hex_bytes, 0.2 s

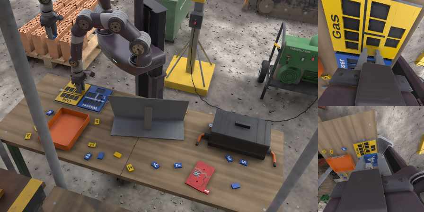R -559 916 1501, 1 100 0, 30 -1 95, 37. L -424 1235 1407, 1 100 0, 31 0 95, 24. Base. Camera 1270, 3 69 72, 100 -5 0

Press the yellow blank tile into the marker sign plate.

800800800800800800B937FB80A7FE800800800BF0800800800
